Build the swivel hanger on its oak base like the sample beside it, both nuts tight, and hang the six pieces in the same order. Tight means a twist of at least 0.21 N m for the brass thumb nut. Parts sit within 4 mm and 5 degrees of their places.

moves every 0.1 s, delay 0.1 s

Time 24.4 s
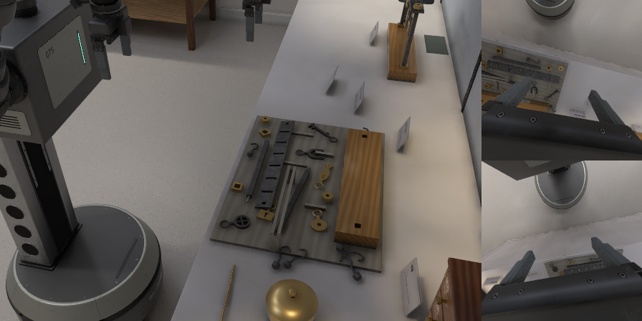C539 R424639515500600500521500598110e399560454 L508645577500600500521500598110e453576610

hold
R500498500 L500498500
R500493500e500493500 L500493500e500493500
R500486500e500485500 L500486500e500485501
R499479500e500479500 L500478500e500479500
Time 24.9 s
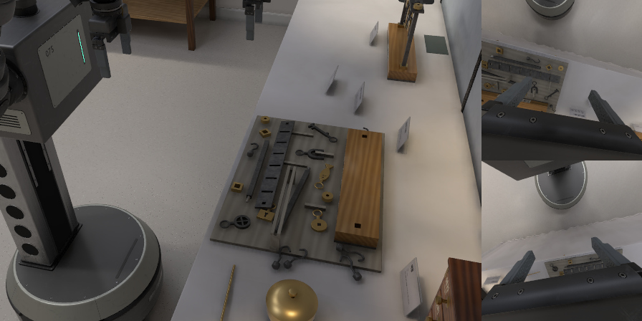C539 R425637515500600500521500598110e398559454 L508643577500600500521500598110e453575610

R499474500e498477500 L499473500e499477498
R500473500e498477500 L499473500e499476497
R500474500e498477500 L500475500e499476498
R500477500e499477500 L500477500e500477499
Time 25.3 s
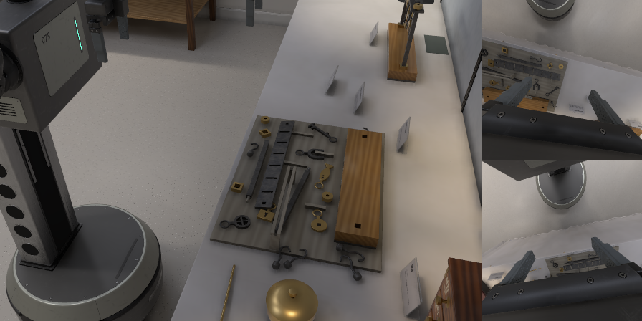C539 R424627515500600500521500598110e398550454 L508632577500600500521500598110e452566609

R500478500e500477500 L500478500e500477500
R500479500e501478500 L500478500e500478501
R500479500e501478500 L500479500e501478501
R500477500e500477500 L500477500e500478500
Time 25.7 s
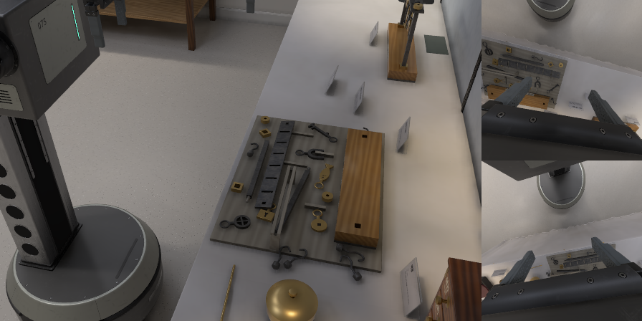C539 R424618515500600500521500598110e398541454 L508623577500600500521500598110e452556609

R500477500e500477500 L500477500e500477500
R500477500e500477500 L500477500e500477500
R499479500e501478500 L499479500e501478501
R499483500e503479500 L500483500e502480503
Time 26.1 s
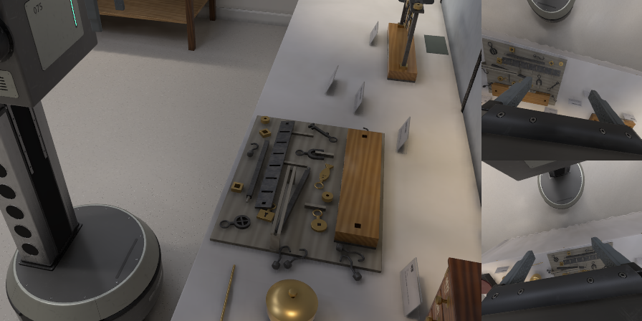C539 R425609515500600500521500598110e398532454 L508614577500600500521500598110e452547609

R500489500e504486500 L500489500e502486504
hold
hold
hold
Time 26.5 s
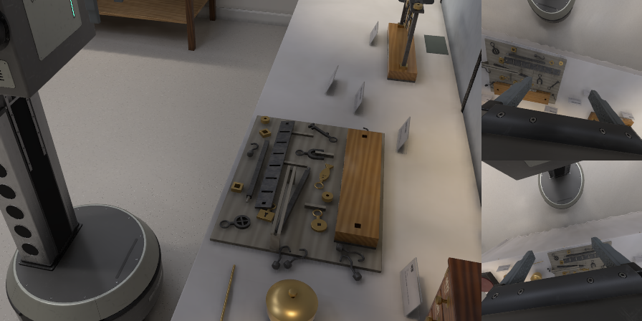C539 R424605515500600500521500598110e399526454 L508611577500600500521500598110e453541610

hold
hold
hold
L500500500 B508500507
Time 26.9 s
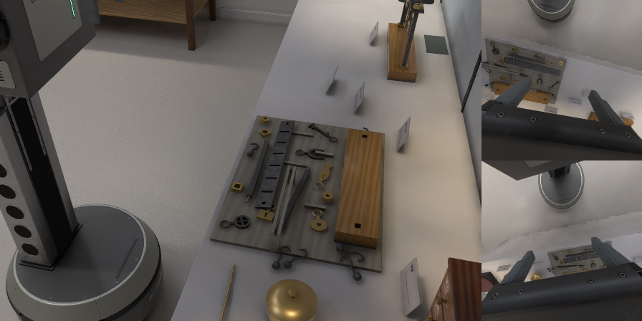C539 R424605515500600500521500598110e399526454 L508610577500600500521500598110e453542610

B523500521
L503502501 B538501535
R508502501 B548502545
L507504503 B553502549
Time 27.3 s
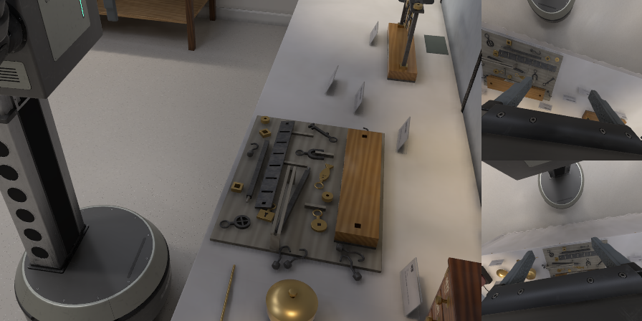C539 R436604518501600500514500599110e412526455 L515610586501600500514500599110e458542614

B549502545
R497499501 B541502537
B526501523
L494496498 B512500506
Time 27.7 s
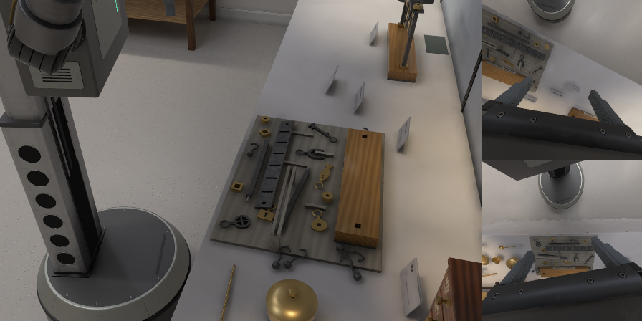C539 R462605527499600500502500600110e445526461 L531611604499600500501500600110e468542625

L496497496 B511500489
B525500473
R502500497 B541499459
L510506498 B551498450
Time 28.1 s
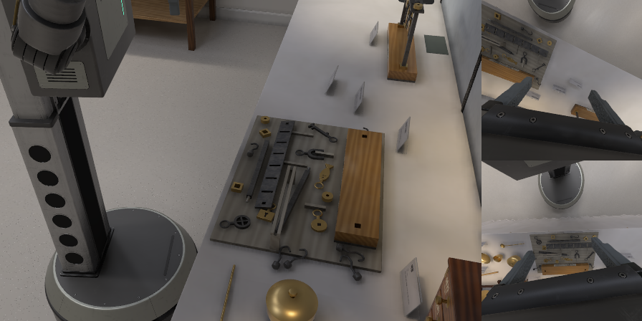C539 R465604523501600500506500600110e451526460 L537609597501600500506500600110e477542622

B552498449
B548498455
B536499466
L491494501 B520500481
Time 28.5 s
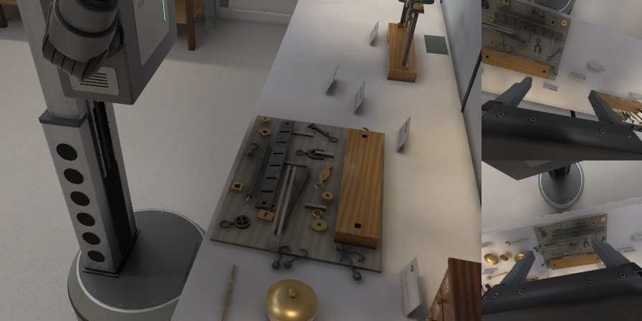C539 R487605508499600500520500598110e459526449 L570612571499600500520500598110e509542606

hold
R493498505 L493496506
hold
hold
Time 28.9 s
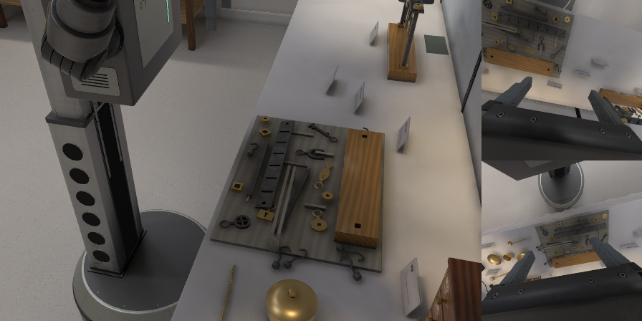C539 R486605507500600500522500597110e461526446 L570610569500600500522500597110e517542601

hold
hold
hold
L498499501
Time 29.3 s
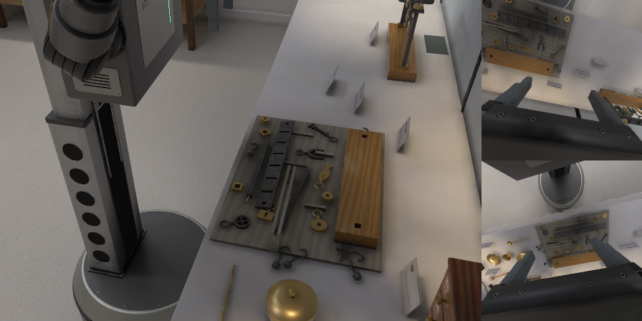C539 R488605507500600500522500598110e461526446 L571611568500600500522500598110e516542602

hold
hold
hold
L494512499499503500460
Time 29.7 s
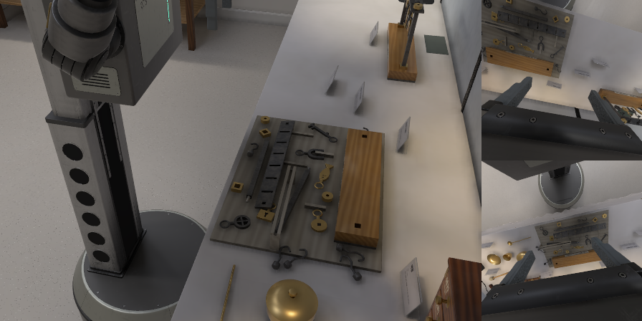C539 R487605507500600500522500598110e461526446 L571611568500600500522500598110e516542602

L485524499499506499460
L475539499498510498460
L471548498497513498460e508518541
L468555496497514498460e510522537
